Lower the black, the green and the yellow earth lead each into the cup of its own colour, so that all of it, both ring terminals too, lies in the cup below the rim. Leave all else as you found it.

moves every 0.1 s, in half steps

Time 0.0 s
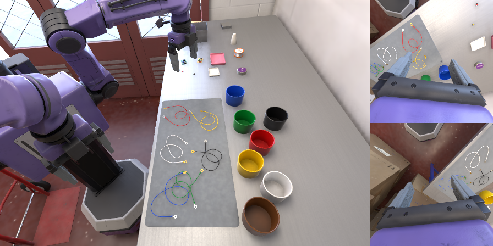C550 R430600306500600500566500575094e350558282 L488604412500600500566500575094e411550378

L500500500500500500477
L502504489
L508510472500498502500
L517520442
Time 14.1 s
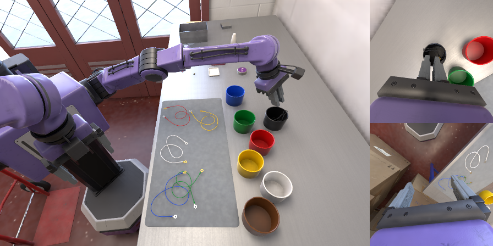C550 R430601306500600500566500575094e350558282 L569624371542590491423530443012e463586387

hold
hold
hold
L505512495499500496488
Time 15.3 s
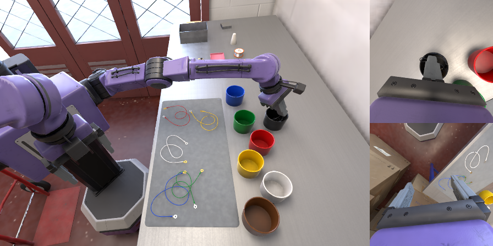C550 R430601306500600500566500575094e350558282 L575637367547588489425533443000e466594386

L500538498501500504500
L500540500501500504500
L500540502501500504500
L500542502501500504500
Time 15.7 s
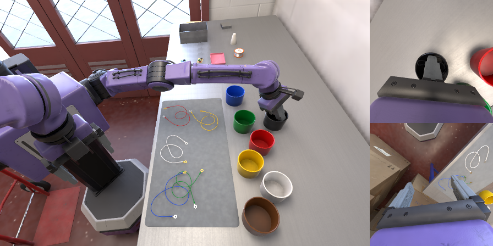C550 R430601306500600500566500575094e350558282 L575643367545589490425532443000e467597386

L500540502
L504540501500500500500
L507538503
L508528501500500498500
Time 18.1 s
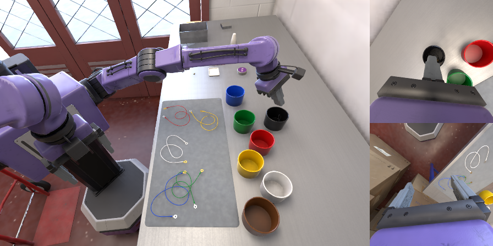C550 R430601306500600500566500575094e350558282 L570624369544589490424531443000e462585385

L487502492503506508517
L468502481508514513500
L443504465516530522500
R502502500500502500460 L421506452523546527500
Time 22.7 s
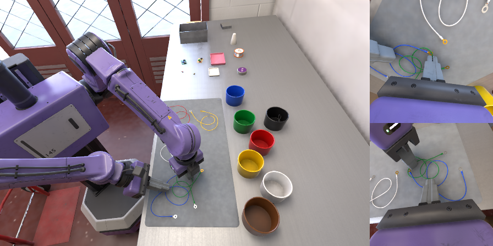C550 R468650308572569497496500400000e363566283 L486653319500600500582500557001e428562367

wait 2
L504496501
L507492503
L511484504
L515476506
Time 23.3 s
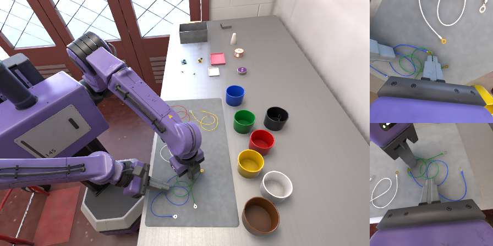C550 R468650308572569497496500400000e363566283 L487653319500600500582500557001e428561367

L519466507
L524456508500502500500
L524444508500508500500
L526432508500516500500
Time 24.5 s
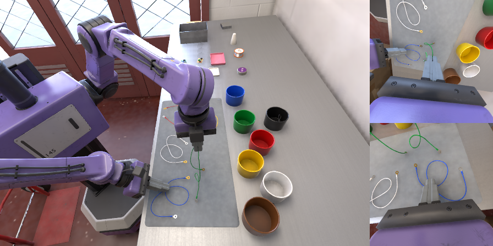C550 R468650308572569497496500400000e363566283 L496612323502600498600497498001e433556381

L512358510495598485500
L517362517497596480500
L527370526496596478500
L534378535498596476500
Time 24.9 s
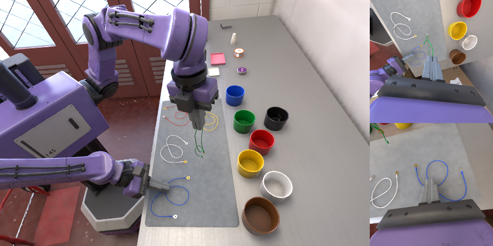C550 R468650308572569497496500400000e363566283 L498590325510599493585488448001e435555386

L546392543504596473500
L556404554507596470500
L567420564511594468500
L575432573514594465500
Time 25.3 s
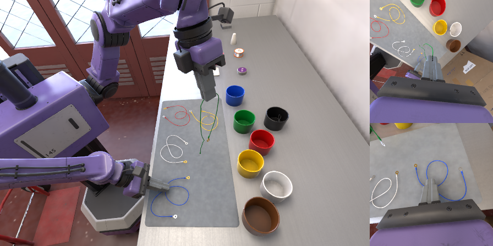C550 R468650308572569497496500400000e363566283 L505574333519597487545480413001e439556390

L585448583516594465500
L592460590520592462500
L597474595526590461500
L597484595530586461500
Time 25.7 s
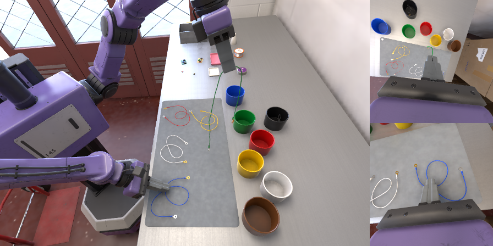C550 R468650308572569497496500400000e363566283 L519566346531594484494485401001e443558397

L592492590532580462500
L587496583533570464500
L577498574529558469500
L567500564526546471500
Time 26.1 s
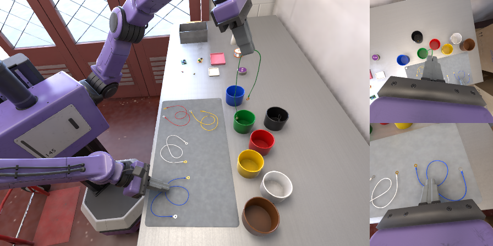C550 R468650308572569497496500400000e363566283 L532565360542589485455506411001e447560403

L556500554520534476500
L546500543515524481500
L534500533510514486500
L526500522
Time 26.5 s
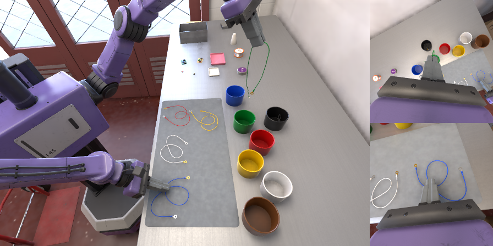C550 R468650308572569497496500400000e363566283 L540565368550586486443520421001e449561408

hold
L509500505
hold
hold
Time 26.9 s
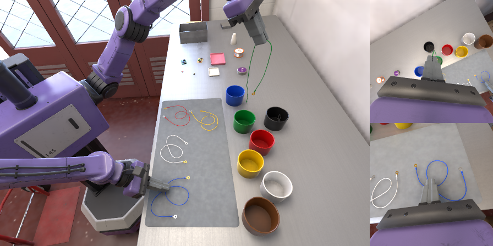C550 R468650308572569497496500400000e363566283 L542565369551585486442522421001e449562408

hold
hold
hold
L500500500
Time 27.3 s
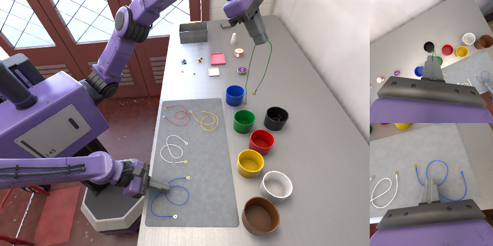C550 R468650308572569497496500400000e363566283 L542565369551585486442522421001e449562408

hold
hold
hold
hold
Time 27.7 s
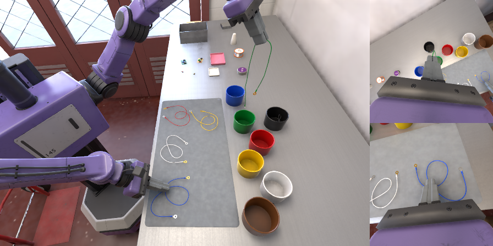C550 R468650308572569497496500400000e363566283 L542565369551585486442522421001e449562408

hold
hold
hold
hold
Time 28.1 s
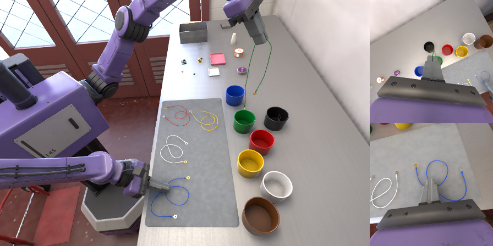C550 R468650308572569497496500400000e363566283 L542565369551585486442522421001e449562408

hold
hold
hold
hold
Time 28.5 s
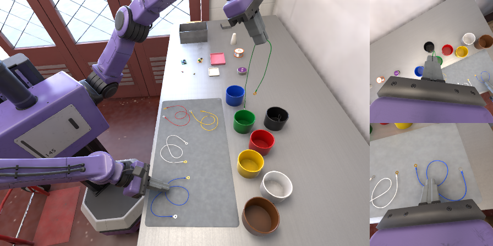C550 R468650308572569497496500400000e363566283 L542565369551585486442522421001e449562408

hold
hold
hold
hold
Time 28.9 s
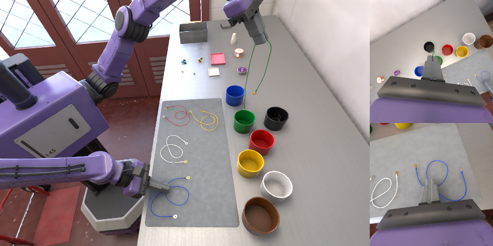C550 R468650308572569497496500400000e363566283 L542565369551585486442522421001e449562408

hold
R496488501 L497520496501500506500
R490470500 L495544495505500515500
R484448499 L491578493507500527500
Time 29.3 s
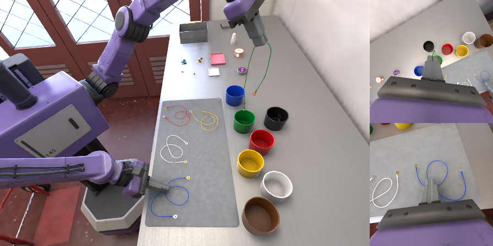C550 R467649308572569497496500400000e362565284 L541567369549586487442521421001e449562408

R477434494498502500500 L487604496510500537500
R465426484 L487620506511498543500
R455426471494502501500 L490628516511494543500
R443428453492504501500e420466483 L506628523504478538500
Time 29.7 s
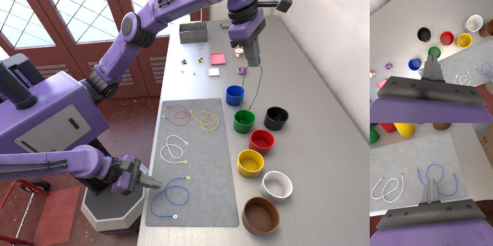C550 R463639306572569496495499400000e354560282 L540584369530595492439513422001e454566406

R436434442490504502500e414468480 L522624521497456531500
R430436433488504502500e407474477 L536604506487426518500
R427438429488504502540e405480475 L540582485479398508500
R427440427488506502540 L525558457474378504500
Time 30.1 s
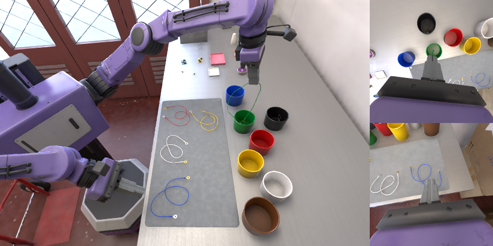C550 R453628296572569490493493400005e340556279 L544602371519598495466502406001e459573404

R430442431488506504540 L501540443475368508500
R440450441488506504540e424502472 L465532449481362521500
R454462453490504504540e442512469 L440528471489362534500
R471478472494502503521e465512475 L435528511491360534500
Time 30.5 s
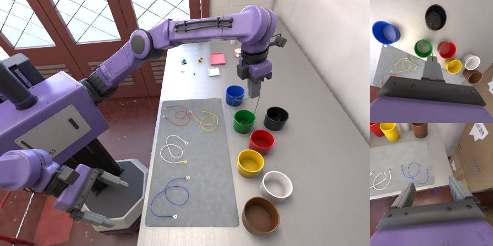C550 R444621287571569485491488401085e328555274 L543607364516599496528491404001e459574398

R485488484e481508485 L445528548494360527500
Re495504493 L478528573497358519500
L515528579498358512500
L554528554492358499500
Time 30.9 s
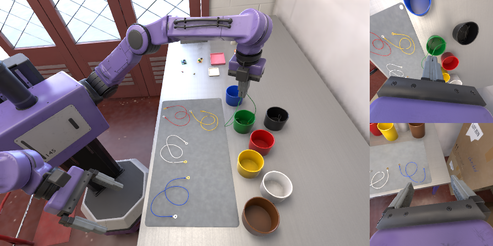C550 R441618285570570483490486401094e325556272 L536612372502600499591497458001e458571401

L576528518488360486500
L571526474485360480500
R500500500 L549522441483360483500
L508520426485360494500
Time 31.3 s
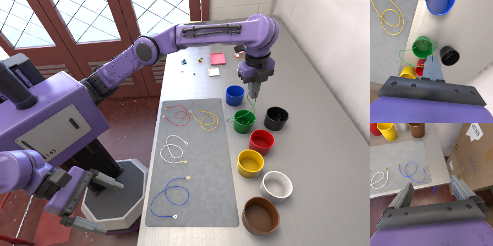C550 R441619284570570483490486401094e325556272 L546616373509600497597492523001e461578396

L471522426489360510500
L440524455493360521500
L424524492498358525500
L433524535497358521500
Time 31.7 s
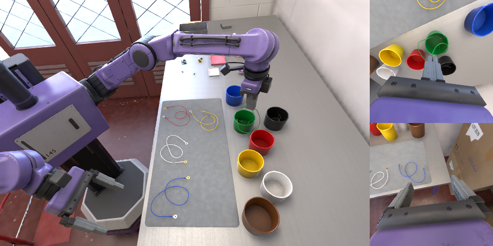C550 R441619284570570483490486401094e325556272 L541620363505600499547498588001e459576391

L457522568498358512500
L499522577499358506500
L538524569498358502500
L568526533495358497500
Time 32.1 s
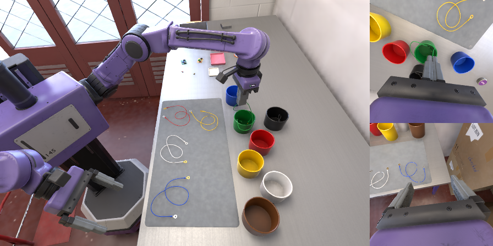C550 R441618285570570483490486401094e325556272 L537624373500600500472500596001e456571394

L578528495494360491500
L559530454494360489500
L529532432492360491500
L487544447496360501500
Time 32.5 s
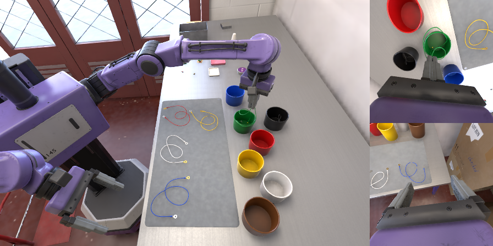C550 R442619285570570483490486401094e325556272 L547628370505600499414505551001e463583390

L459560483500360510500
L457574507500364512500
L472582517499374508500
L488588514501400504500
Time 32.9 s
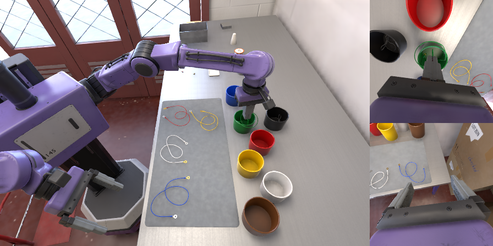C550 R441618285570570483490486401094e325556272 L542639368500600500402500480001e460580385

L497584507500428500500
L498562502500458500500
hold
L498512500
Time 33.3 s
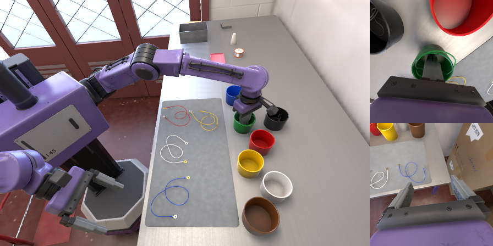C550 R441619284570570483490486401094e325556272 L542649369500600500414500450001e460581383

hold
L500502500
hold
L500496500
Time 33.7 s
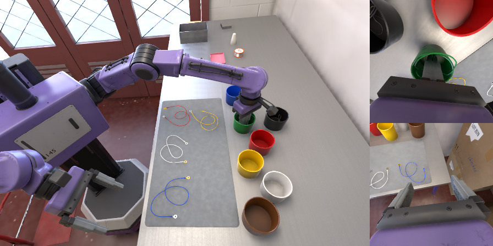C550 R441619284570570483490486401094e325556272 L541650369500600500414500449001e460581383

L500478502
L499454504
L497420509
L496394511
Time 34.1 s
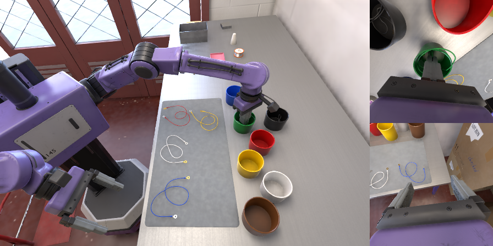C550 R441619284570570483490486401094e325556272 L541646369500600500414500449001e459580384

L494376515
L495370517
L494376515
L494390513500502500500
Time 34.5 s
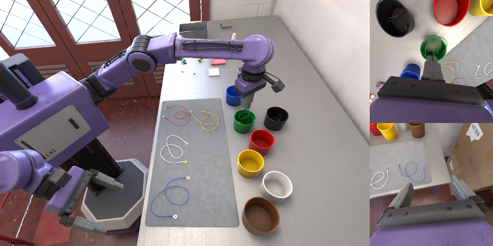C550 R441619284570570483490486401094e325556272 L541625372500600500414500449001e458576388

L495414509500518498500
L497440505499538496500
L496470501500574498500
L497494494502606500500
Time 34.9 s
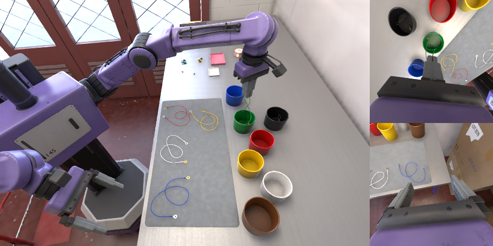C550 R441619285570570483490486401094e325556272 L540614373502600499407501464001e459576390

L494516487502628502500
L495532481503638504500e496502490
L494540477501642504500
L494542475500644502500
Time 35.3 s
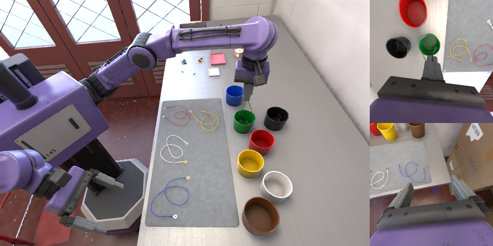C550 R441618285570570483490486401094e325556272 L539617370500600500406500533001e459576390

L496538478500646500500
L501532484500646500500
L504526487500646500500
L509522490500644500500
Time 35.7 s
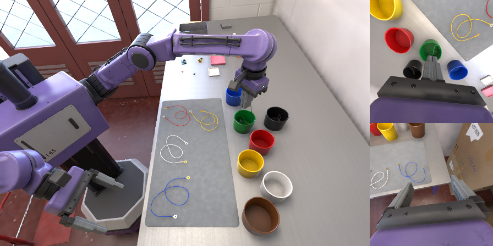C550 R441619285570570483490486401094e325556272 L539623367500600500456500590001e459576390

L511518490500644500500
L511516490500644500500
L509516492500644500500
L505518495500644500500
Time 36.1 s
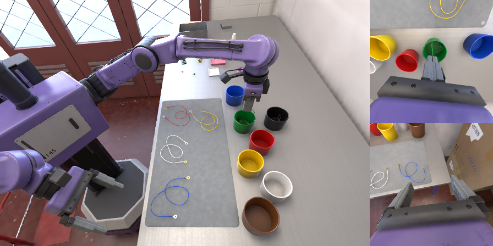C550 R441619285570570483490486401094e325556272 L541626366500600500532500595001e461579391

L504518499500644500500
L503518504500644500500
L502518510500644500500
L500520514500646500500
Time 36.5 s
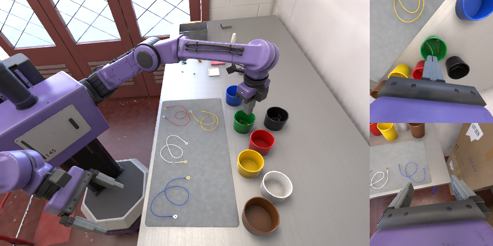C550 R441619284570570483490486401094e325556272 L541629366500600500589500545001e462580393

L501522516500646500500
L501524516500646500500
L502528512500644500500
L501532508500644500500
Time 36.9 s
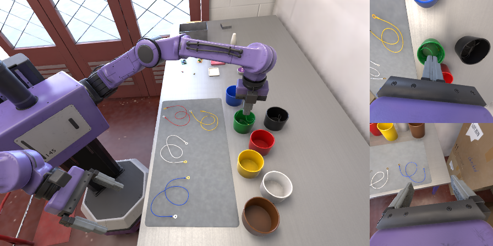C550 R441619285570570483490486401094e325556272 L541632368500600500598500479001e463579397

L501538504500646500500
L500544502500646500500
L500552500500646500500
L500558500498644500500
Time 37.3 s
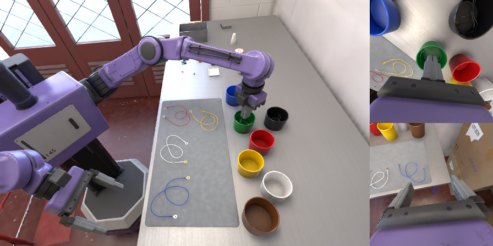C550 R441619285570570483490486401094e325556272 L542639369500600500546500411001e464581401

L500564500498642500500
L500564500500634500500
L500548500500598500500
L500528500
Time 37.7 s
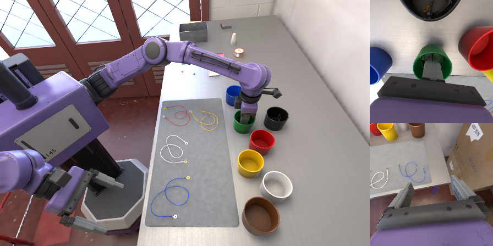C550 R441619285570570483490486401094e325556272 L542648369500600500476500403001e466585405

L498512500500524500500
hold
hold
hold
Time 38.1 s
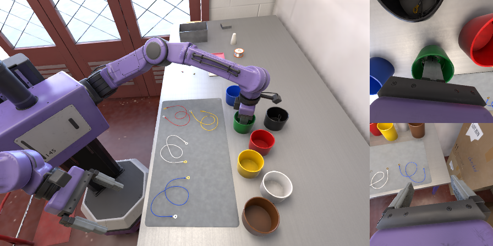C550 R441619285570570483490486401094e325556272 L541650369500600500466500406001e467586405

hold
hold
L500498498500500500516
hold
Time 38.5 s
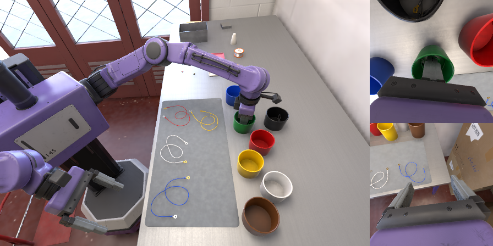C550 R441619285570570483490486401094e325556272 L541650369500600500466500406005e467586406

hold
L500500500
L500492500
L500476500
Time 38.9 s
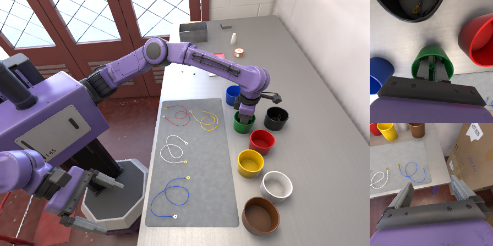C550 R441619285570570483490486401094e325556272 L541650369500600500466500406017e467586405

L500450500500498500500
L500422500500496500500
L492402501500492500500
L480392501500486500500
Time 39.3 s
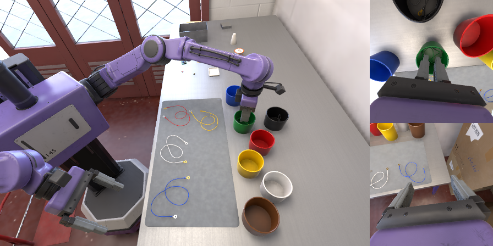C550 R441619284570570483490486401094e325556272 L541638369500600500469500405017e465583404

L454404504500480500500
L418434510500476500500
L387468513500474500540
L367498514500474500540
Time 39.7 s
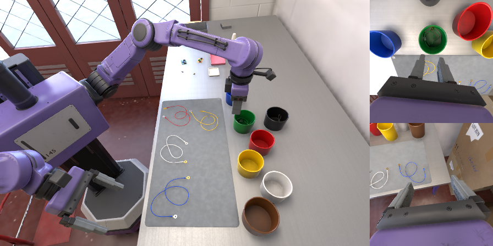C550 R441619284570570483490486401094e325556272 L529628370501600500481500402048e459573412

L365524514500474502527
L380554512500474502500
L408570509500478502500
L444574505500482502500
